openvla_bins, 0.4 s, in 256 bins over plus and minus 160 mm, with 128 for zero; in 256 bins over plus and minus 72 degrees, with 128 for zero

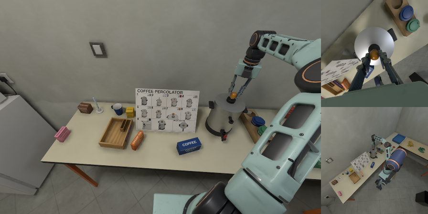R 418 -76 718, 0 71 70, 89 33 -33, 30. Base. Camera 771, 0 -71 -71

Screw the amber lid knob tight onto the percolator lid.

130 130 133 128 125 125 0 128 128 128
